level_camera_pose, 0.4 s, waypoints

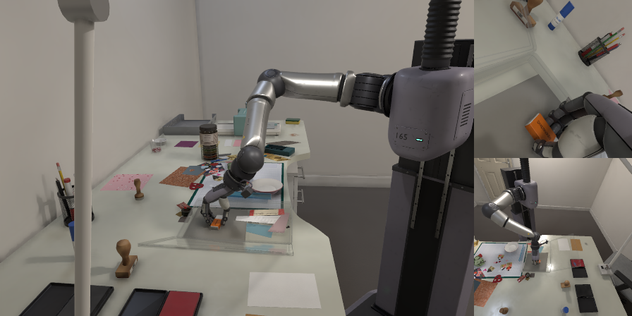R -73 472 808, 0 100 0, -99 0 12, 18, tips 13 23 104, 18 54 105, 3 54 105, -11 51 102. Camera 487, -1 34 94, 100 4 0
R482618452500600500401500512018t500500500i500500500m500500500r500500500

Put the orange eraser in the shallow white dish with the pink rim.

R482615453501600500401501510003t501515496i500491497m500496499r501497499
